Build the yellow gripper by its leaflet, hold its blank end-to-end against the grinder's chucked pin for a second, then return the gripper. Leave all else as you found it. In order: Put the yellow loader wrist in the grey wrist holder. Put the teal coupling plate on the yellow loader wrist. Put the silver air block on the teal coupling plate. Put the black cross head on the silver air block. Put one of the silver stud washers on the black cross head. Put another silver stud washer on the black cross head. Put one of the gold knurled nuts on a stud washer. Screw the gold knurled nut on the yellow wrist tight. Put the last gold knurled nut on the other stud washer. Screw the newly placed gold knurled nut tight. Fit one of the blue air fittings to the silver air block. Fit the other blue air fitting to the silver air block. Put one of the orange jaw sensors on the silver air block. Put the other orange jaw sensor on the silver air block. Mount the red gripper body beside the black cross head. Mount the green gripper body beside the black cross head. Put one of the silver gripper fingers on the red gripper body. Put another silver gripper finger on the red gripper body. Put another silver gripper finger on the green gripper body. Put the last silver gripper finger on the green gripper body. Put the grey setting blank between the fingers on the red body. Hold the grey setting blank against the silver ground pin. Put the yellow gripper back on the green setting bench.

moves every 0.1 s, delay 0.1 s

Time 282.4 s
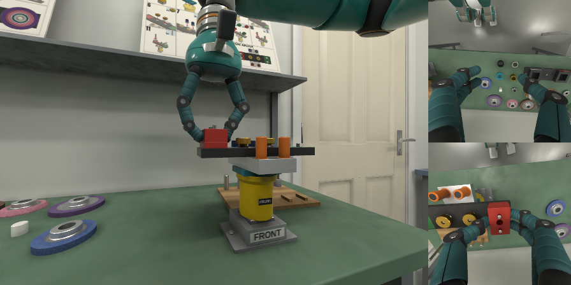C500 R500496307498600503403498477028t500477645i512522647m488523646e575440312 L433482263500600500404500473064t500541645i512460647m488460647e376436216 E482500

hold
Rt500520492i500485495m500486495
hold
Rt500516494i500489496m500489496
R499499500t500505499i500496499m500496499
Rt500499500i500501500m500501500
Rt500498500i500502500m500502500
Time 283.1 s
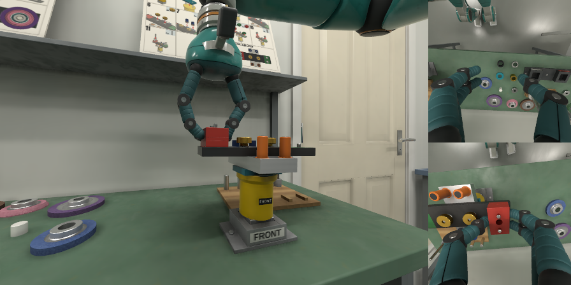C500 R500496307498600503403498477029t500476646i512522647m488522647e575440311 L433482263500600500404500473064t500541645i512460647m488460647e375436215 E482500

Rt500497500i500503500m500503500
R501500500t500496500i500504500m500504500
R501500500t500497500
R501495500m500502500
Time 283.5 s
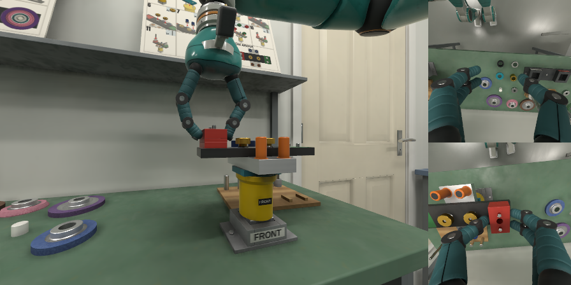C500 R500495307498600503403498477036t500473646i512526647m488526647e575440311 L433482263500600500404500473064t500541645i512460647m488460647e376436216 E482500

R500489499
R500483499
R502480500
R508481501
